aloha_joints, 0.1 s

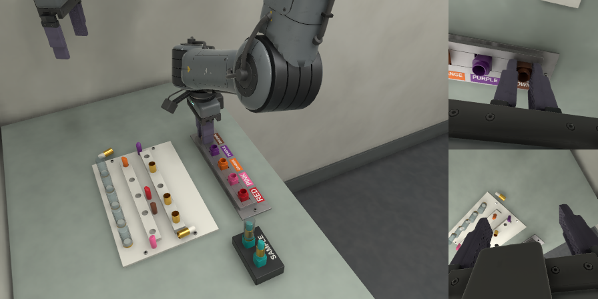R joints 28 -14 -26 69 2 -99 27, 534 22 264, 0 0 -100, 0 -100 0, 94. L joints 6 16 -58 81 -38 -66 -55, 246 39 30, -1 -1 -100, 52 -85 0, 19. Torso joints 677. Base. Camera 108 760 668, 9 -72 -69, -99 -11 -1
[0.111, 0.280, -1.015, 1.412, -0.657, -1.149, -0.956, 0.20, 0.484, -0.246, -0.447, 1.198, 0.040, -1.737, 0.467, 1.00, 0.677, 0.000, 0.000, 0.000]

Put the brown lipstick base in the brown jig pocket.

[0.111, 0.280, -1.014, 1.412, -0.658, -1.152, -0.956, 0.36, 0.484, -0.246, -0.447, 1.198, 0.040, -1.737, 0.467, 1.00, 0.677, 0.000, 0.000, 0.000]
